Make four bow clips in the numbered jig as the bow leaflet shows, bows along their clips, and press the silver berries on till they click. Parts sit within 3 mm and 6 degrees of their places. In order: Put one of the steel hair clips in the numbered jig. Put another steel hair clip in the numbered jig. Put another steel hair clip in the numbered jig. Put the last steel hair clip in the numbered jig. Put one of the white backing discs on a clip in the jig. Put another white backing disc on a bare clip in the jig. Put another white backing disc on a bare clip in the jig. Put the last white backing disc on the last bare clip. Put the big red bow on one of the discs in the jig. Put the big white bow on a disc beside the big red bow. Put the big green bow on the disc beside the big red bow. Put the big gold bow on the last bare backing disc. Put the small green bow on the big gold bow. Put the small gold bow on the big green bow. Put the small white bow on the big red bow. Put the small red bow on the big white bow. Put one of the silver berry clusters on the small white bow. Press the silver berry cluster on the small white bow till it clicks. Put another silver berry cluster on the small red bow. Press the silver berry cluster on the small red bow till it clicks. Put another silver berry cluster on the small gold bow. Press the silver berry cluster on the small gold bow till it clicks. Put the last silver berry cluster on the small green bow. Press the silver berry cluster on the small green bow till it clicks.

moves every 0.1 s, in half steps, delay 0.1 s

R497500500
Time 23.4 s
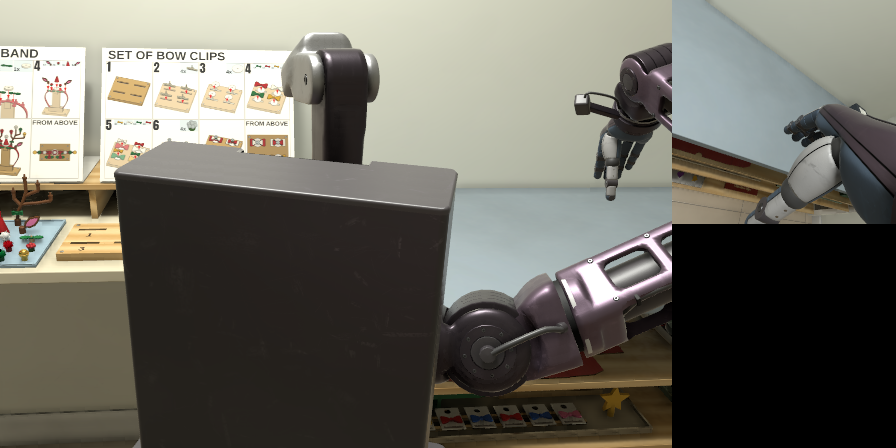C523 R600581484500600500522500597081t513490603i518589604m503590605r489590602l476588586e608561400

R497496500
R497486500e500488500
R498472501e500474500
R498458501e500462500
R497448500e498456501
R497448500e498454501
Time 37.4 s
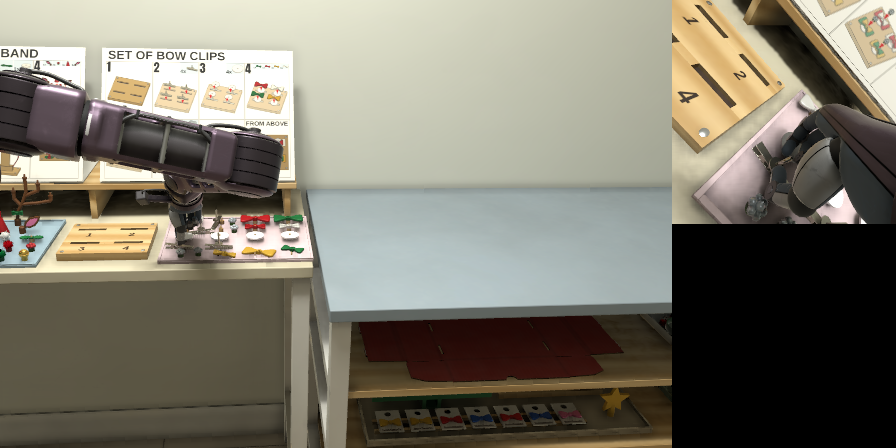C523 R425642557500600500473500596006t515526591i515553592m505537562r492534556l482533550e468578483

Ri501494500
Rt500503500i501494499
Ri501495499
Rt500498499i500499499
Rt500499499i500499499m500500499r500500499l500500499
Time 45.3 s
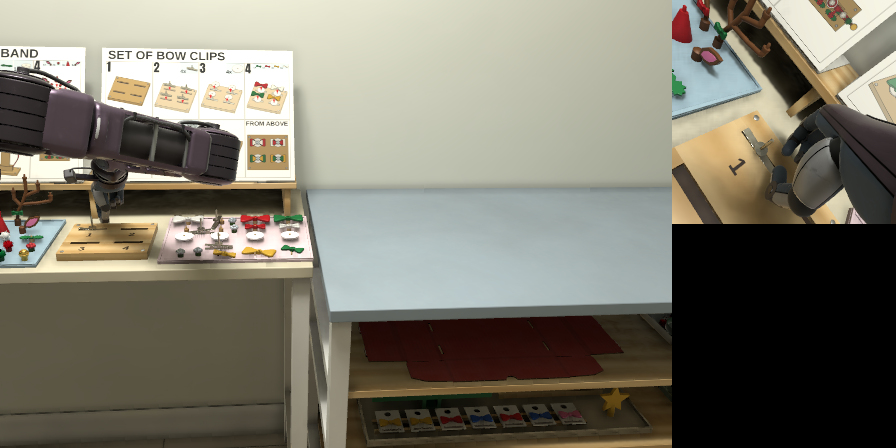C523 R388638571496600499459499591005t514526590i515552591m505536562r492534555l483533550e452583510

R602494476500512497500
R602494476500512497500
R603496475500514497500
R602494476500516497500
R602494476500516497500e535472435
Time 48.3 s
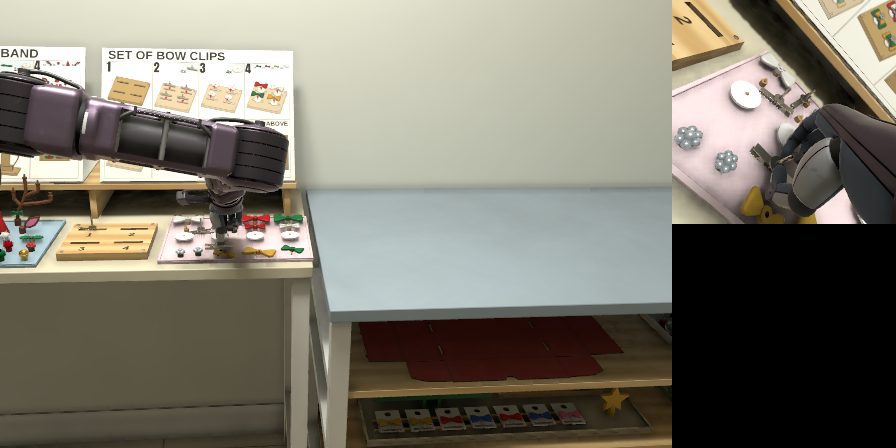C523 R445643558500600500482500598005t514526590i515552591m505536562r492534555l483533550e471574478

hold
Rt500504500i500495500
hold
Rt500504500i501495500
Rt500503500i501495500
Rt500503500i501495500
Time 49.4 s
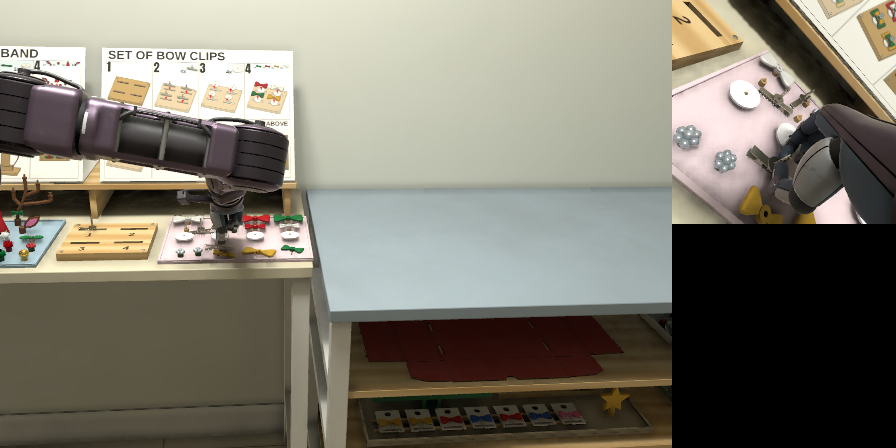C523 R445642558500600500482500598000t514531590i516545592m505536561r492534555l482533549e471574477

R497464500
R497460500
R497468500t501501500i500499500
hold
hold
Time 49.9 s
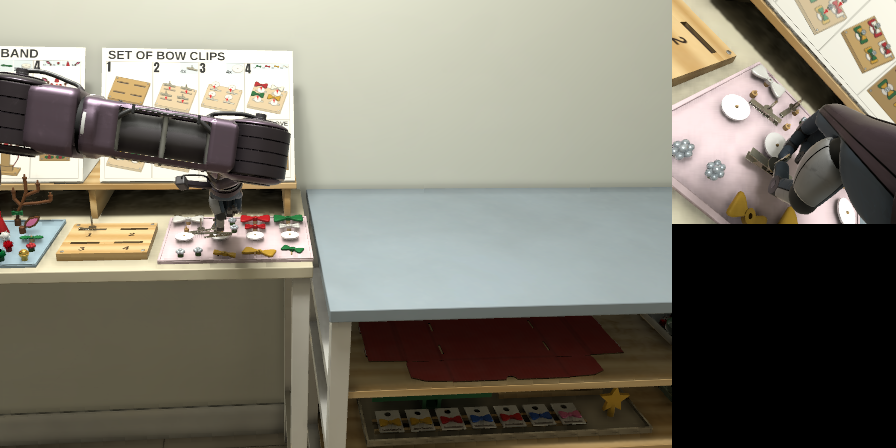C523 R445635558500600500482500598000t515531590i516545592m505536560r492534553l482533548e471571476

hold
R476498509
R453500518499502498500e493508532
R425500528500506497500e487514550
R407502535502508496500
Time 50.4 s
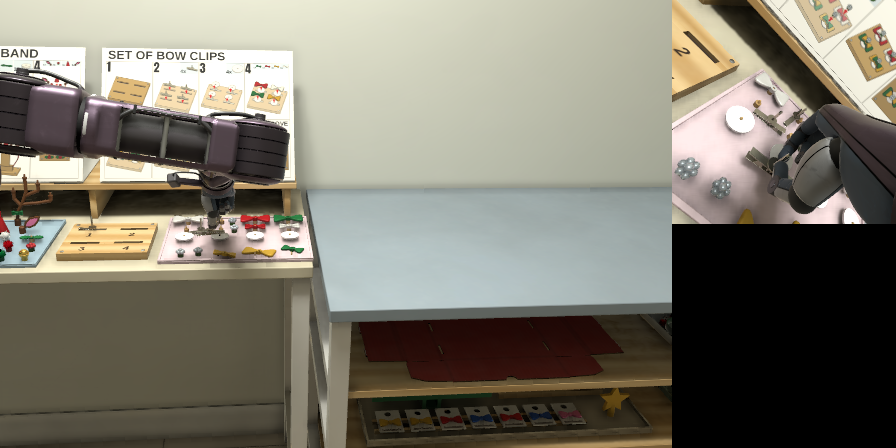C523 R437635561501600500484500599000t515531590i516545592m505536560r492534553l482533548e470572482

R397502535502508496500
R394502538502510496500
R396500537502510496500
R398500537503508495500e449528583
R406500533502506496500
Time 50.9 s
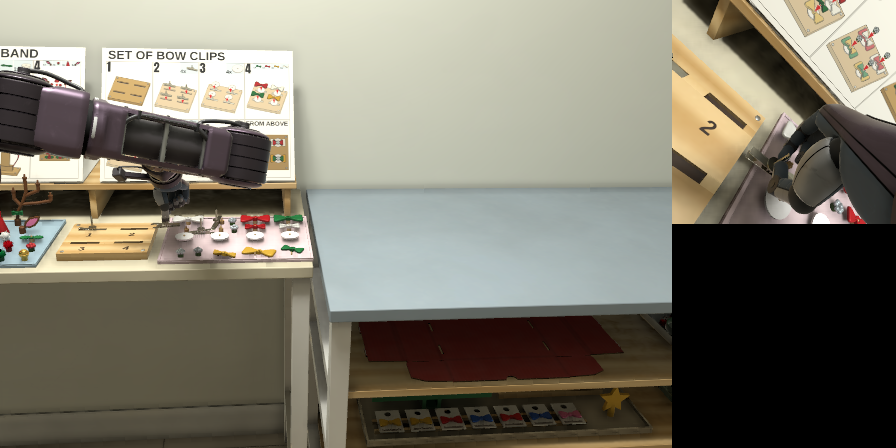C523 R412636570504600501491500600000t515531590i516545592m505536560r492534553l482533548e460581500

R418502529502506496500
R440504521
R459506513
R479504507
R491502502500502500500
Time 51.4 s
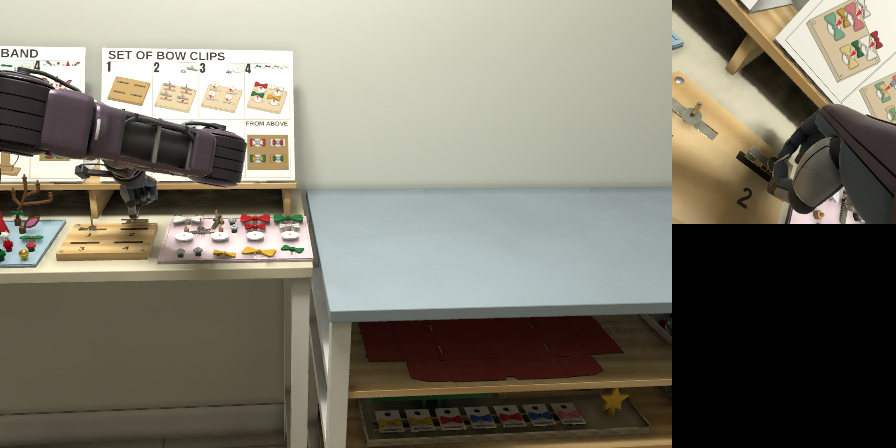C523 R399637575506600501494499600000t515531590i516545592m505536560r492534553l482533548e451585511

hold
hold
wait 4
R499506498500494500500
R500512497500490500500
R500514497
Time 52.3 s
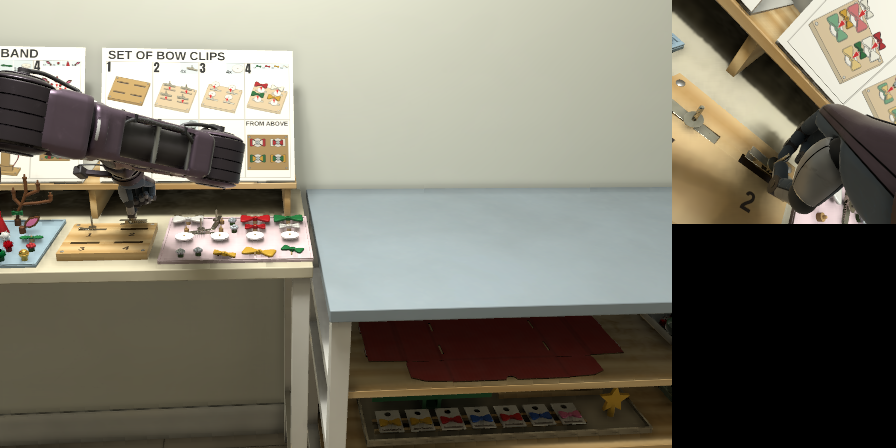C523 R398638575506600501493499600000t515531590i516545592m505536560r492534553l482533548e451585511

R499510498
R497506500
R496504501
hold
R494502499
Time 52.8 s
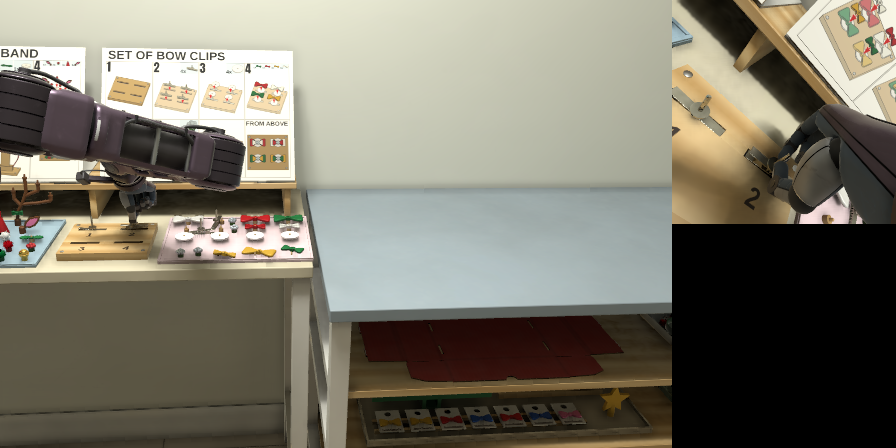C523 R398640575506600501491499600000t515531590i516545592m505536560r492534553l482533548e451586510

hold
hold
hold
R500502500501500507500
R502504499500500513500
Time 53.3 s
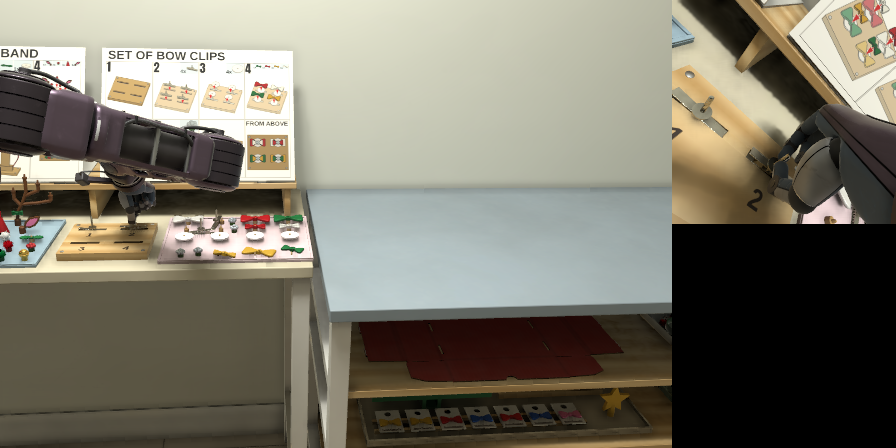C523 R398640575506600501490499600000t515531590i516545592m505536560r492534553l482533548e451586510

R504506499499500514500
R504506499500500513500
R502504499499500508500
hold
Rt499501500i500498499
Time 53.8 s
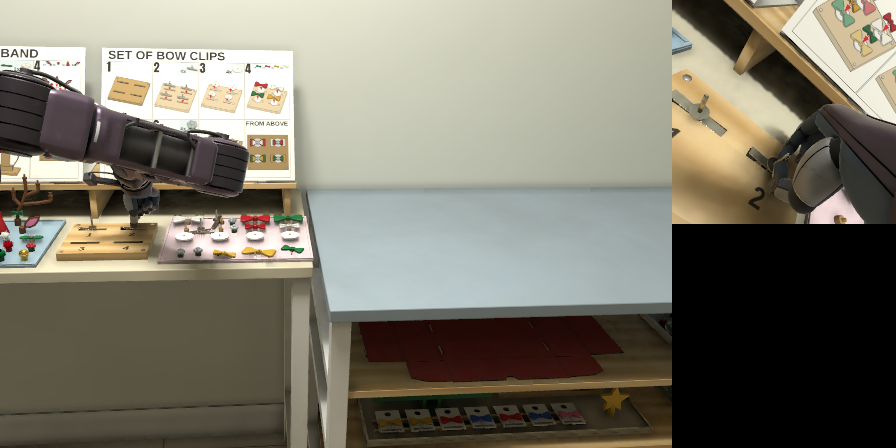C523 R399642575495600501491499600000t515531590i516545592m505536560r492534553l482533548e453587507

hold
hold
Rt500501500i500499500
Rt501500500i500501500
Rt501498500i500503500
